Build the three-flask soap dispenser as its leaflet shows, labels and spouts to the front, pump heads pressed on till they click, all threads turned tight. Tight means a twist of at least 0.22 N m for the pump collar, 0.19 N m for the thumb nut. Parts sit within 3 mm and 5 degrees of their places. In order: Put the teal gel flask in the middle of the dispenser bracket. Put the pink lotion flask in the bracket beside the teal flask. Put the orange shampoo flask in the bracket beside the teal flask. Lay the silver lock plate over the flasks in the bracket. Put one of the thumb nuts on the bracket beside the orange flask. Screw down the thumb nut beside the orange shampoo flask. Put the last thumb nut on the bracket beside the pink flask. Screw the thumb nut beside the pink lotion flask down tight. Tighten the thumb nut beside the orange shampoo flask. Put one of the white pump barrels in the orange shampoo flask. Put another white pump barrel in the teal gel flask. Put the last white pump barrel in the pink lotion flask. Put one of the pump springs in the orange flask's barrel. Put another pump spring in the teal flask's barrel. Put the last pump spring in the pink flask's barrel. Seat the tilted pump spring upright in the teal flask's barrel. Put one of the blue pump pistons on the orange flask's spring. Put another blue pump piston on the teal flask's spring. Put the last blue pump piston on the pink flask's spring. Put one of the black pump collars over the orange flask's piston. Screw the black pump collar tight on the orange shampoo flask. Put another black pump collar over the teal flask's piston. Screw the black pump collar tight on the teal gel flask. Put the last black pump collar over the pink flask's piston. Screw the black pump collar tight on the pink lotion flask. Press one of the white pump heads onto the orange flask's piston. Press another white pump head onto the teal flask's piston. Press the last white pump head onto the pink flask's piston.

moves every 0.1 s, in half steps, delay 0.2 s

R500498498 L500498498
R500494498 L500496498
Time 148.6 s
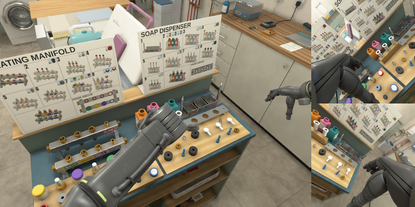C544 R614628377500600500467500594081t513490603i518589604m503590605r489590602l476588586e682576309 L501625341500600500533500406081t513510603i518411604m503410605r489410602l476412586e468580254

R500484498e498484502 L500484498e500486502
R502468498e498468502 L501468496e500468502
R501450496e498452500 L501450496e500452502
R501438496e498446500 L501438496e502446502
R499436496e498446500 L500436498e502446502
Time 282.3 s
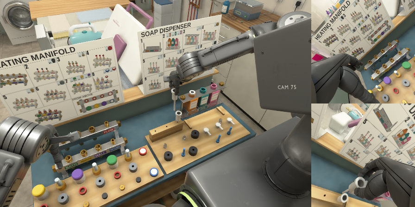C544 R523630408500600500480500598022t512520604i521553606m505556605r492534550l482533545e601561384 L435616325500600500545500411081t513510603i518411604m503410605r489410602l476412586e433595233

R598478594
R598478592m500494498r500501499l500501499
R600478594e560516484
R600482594e548516486
R596494592e539518490
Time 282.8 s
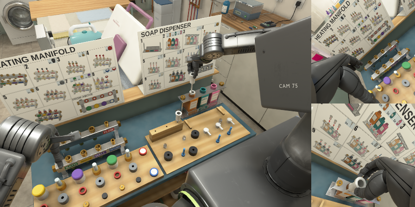C544 R546624431500600499479501598022t512520604i521553606m505556605r492535548l482534543e623567381 L435616325500600500545500411081t513510603i518411604m503410605r489410602l476412586e433595233

R588512583e528524496
R562556557e517542505
R535596529e506558513
R511618508e495558517
R502618502e488550516
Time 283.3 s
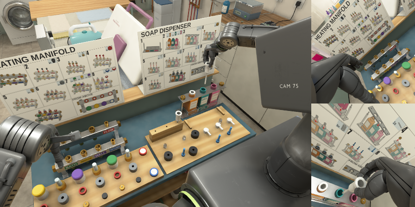C544 R564626448500600499480501598022t512520604i521553606m505556605r492535548l482534543e629571380 L435616325500600500545500411081t513510603i518411604m503410605r489410602l476412586e433595233

R500600498e484538515
R501574496
R501542496
R499518496
hold
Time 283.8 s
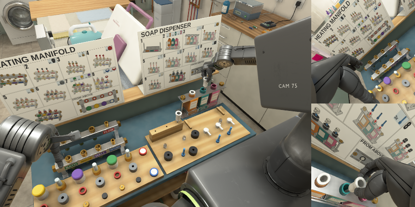C544 R565650450500600500480500598022t512520604i521553606m505556605r492535548l482534543e628582383 L435616325500600500545500411081t513510603i518411604m503410605r489410602l476412586e433595233

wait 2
R502498498
hold
R502500500499500504500
R498502502497500509500
R498504502498502511500t504517496i497491497r500501499l500501500
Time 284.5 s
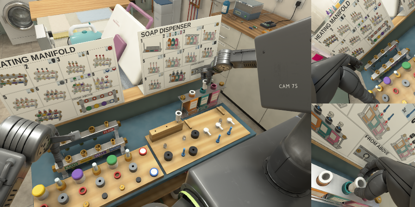C544 R565652449500600500480500598022t512520604i521553606m505556605r492535548l482534543e628582383 L435616325500600500545500411081t513510603i518411604m503410605r489410602l476412586e433595233

R500504500
R502508498499500504500
R502510498
R502516498
R502522498t501517496i499489497
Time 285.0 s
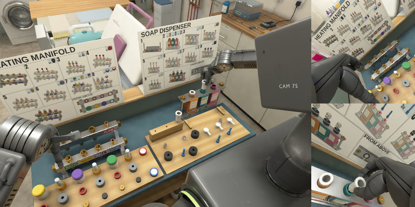C544 R565653450495600498480501598022t513520605i520554606m505556605r492536547l482535543e628583383 L435616325500600500545500411081t513510603i518411604m503410605r489410602l476412586e433595233

R502528498
R500530498
R500530498
R502530498
R502526498
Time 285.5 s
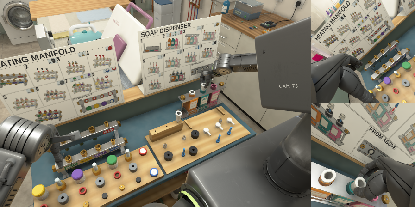C544 R564658450495600498480501598022t513520605i521554606m505556605r492536547l482535543e627586384 L435616325500600500545500411081t513510603i518411604m503410605r489410602l476412586e433595233

R502518498
hold
Rt501517495
hold
hold
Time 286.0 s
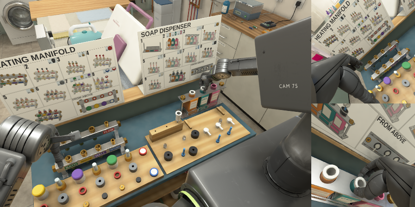C544 R564663450495600498480501598022t512520605i521554606m505556605r492536547l482535543e626588384 L435616325500600500545500411081t513510603i518411604m503410605r489410602l476412586e433595233

Rt501508498i499495498m500497499
Rt501500500i500500501m500499500
Rt501499500i500501500m500501500
Rt501499500i500502500m500502500
Rt500498500i500502499m500502500
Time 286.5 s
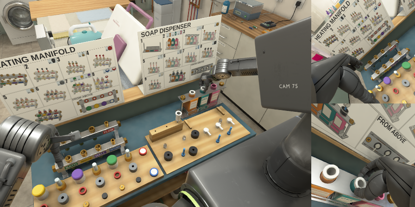C544 R564663450495600498480501598024t512519605i521555607m505557605r492536547l482535543e626588384 L435616325500600500545500411081t513510603i518411604m503410605r489410602l476412586e433595233

Rt500498500i500503500m500503500
Rt500493500i500510500m500508500r500499503l500499503
Rt500492500i499513500m500510500
Ri499510499r500498506l501498505
Rt501497500i499504499r500500503l500500503
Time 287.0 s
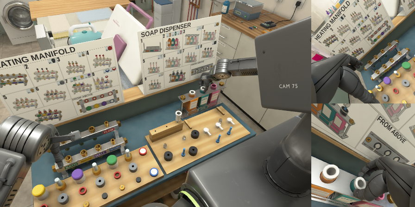C544 R564663450495600498480501598036t512514605i521562606m505563605r492536548l481534544e626588384 L435616325500600500545500411081t513510603i518411604m503410605r489410602l476412586e433595233

Rr500500503l500500502
Rr500500502l500500501
R497486496t500501500l500500501
R492464489e502480498
R475456468500500498500r500499502l501499502e498470498
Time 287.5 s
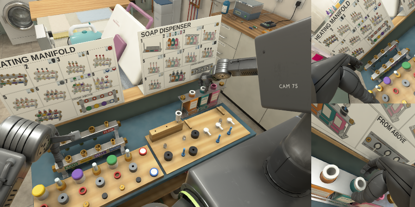C544 R564663450495600498480501598047t513509605i520569605m505569605r492535554l482533548e626588384 L435616325500600500545500411081t513510603i518411604m503410605r489410602l476412586e433595233

R449468435501500496500
R427488408
R415502396501500496500
R412510392e448500518
R412512392500500498500e438498520
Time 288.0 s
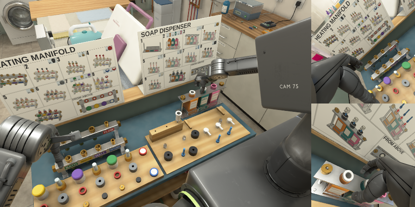C544 R555657438497600499480500598046t513510605i520569605m505569605r492534556l482532550e625584385 L435616325500600500545500411081t513510603i518411604m503410605r489410602l476412586e433595233

R414512392500500498500e428500519 Le498502502
R414512392502500498500e418502517
R424510405e423508514
R439506425500500498500e435508510
R462506449e452504506
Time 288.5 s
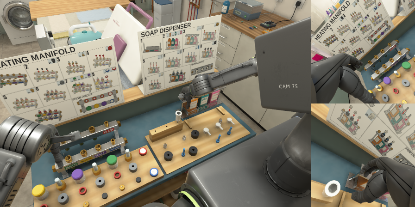C544 R535660415499600500480500598046t513510605i520569605m505569605r492534556l482532550e612584388 L435616325500600500545500411081t513510603i518411604m503410605r489410602l476412586e433595233

R481504473e472500502
Re492502501
hold
hold
hold
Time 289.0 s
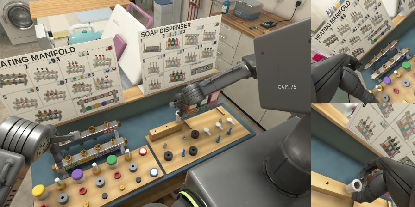C544 R528661407500600500481500598046t513510605i520569605m505569605r492534556l482532550e602585390 L435616325500600500545500411081t513510603i518411604m503410605r489410602l476412586e433595233

R504512499t500505500i500495500m500495500
R506524499
R506528499i500495500m500495500
R506522499t500504500i500495500m500495500
R504510499502500500500t500504500i500495500m500495500
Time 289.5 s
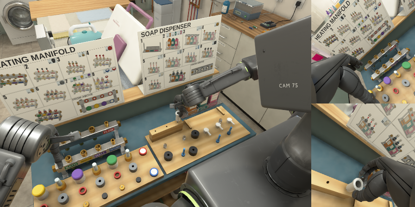C544 R529664407500600500480500598038t513514605i520564605m505565605r492534556l482532550e602586390 L435616325500600500545500411081t513510603i518411604m503410605r489410602l476412586e433595233

Rt500504500i500495500m500495500
R502500498t500505500i500495500m500495500
Rt500505500i500495500m500495500
Rt500502500i500495500m500495500
Rt500504499i500499500m500498499
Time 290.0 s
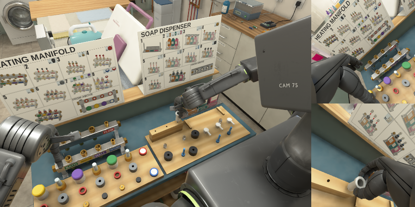C544 R529666407500600500480500598026t513519605i520557605m505558606r492534556l482532550e602588390 L435616325500600500545500411081t513510603i518411604m503410605r489410602l476412586e433595233

Rt500510497i500497499m500497498r500500498l500501499
R504496499t501516495i499495498m500495497l500500498
R504474499t501516496i499493498m500493498r500500497
R502446500i499492498m499492497l501500498e508466497
R502412498r500500498l501500498e515448494
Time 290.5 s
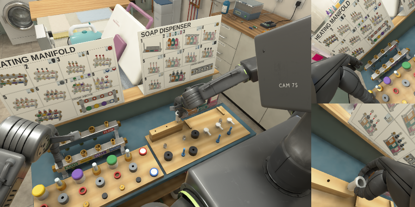C544 R529665407500600500480500598023t513522604i520557605m506557605r492534554l482533549e602588390 L435616325500600500545500411081t513510603i518411604m503410605r489410602l476412586e433595233

R504390499r500500498e523438490
R521384515r500500498l500500498e540440486
R540392534
R564418557r500500498l500500498
R581442574
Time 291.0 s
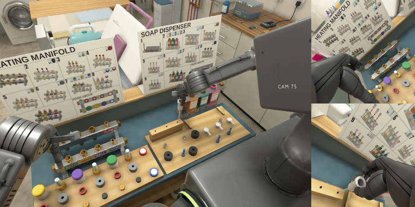C544 R530645408500600501480499598022t513521604i520556605m505556605r492533551l483533546e606578388 L435616325500600500545500411081t513510603i518411604m503410605r489410602l476412586e433595233

R590458585r499500498l500501498e581494475
R595462588
R593462587500500500500
R593462587r500501499l500501499
R592464585
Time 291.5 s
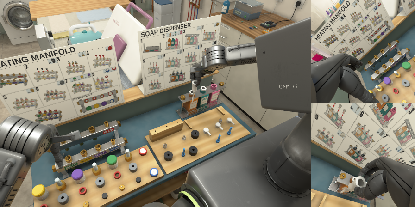C544 R550632427500600500480500598022t513521604i520556605m505556605r492533548l482534544e627574382 L435616325500600500545500411081t513510603i518411604m503410605r489410602l476412586e433595233

R593464587e541504479
R593462587e530500483
R593466587r500501499e520500489
R588484581
R581510574
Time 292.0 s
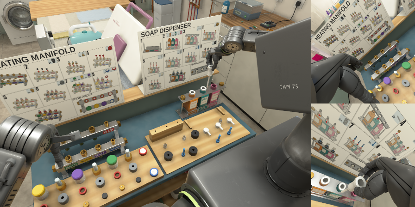C544 R570625447500600499480501598022t513521604i520556605m505556605r492534547l482535543e636576378 L435616325500600500545500411081t513510603i518411604m503410605r489410602l476412586e433595233

R555554550
R528592524
R509614505e493534509
R502612498e488532512
R499592496e487524510
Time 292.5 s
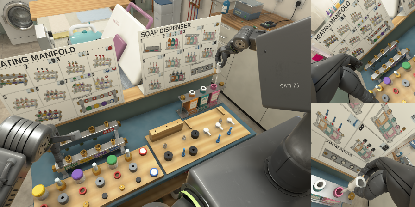C544 R581634457500600500480500598022t513521604i520556605m505556605r492535547l482535543e636580378 L435616325500600500545500411081t513510603i518411604m503410605r489410602l476412586e433595233

R499570496
R499540496
R502518498
R502504498
hold
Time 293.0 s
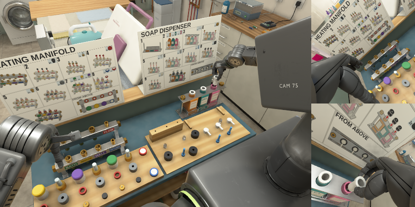C544 R581651457500600500480500598022t513521604i520556605m505556605r492535547l482535543e634585380 L435616325500600500545500411081t513510603i518411604m503410605r489410602l476412586e433595233

hold
hold
Ri498492497m501493498r500501500
R500500498500500502500
R498502498501500504500
R498504498501500506500
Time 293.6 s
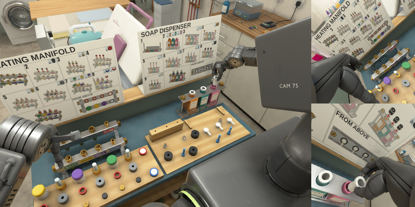C544 R581652457500600500480500598022t513521604i520556605m506556605r492536547l482535543e634585380 L435616325500600500545500411081t513510603i518411604m503410605r489410602l476412586e433595233

R500504498
R502506498
R502510498
R500516498
R500522498
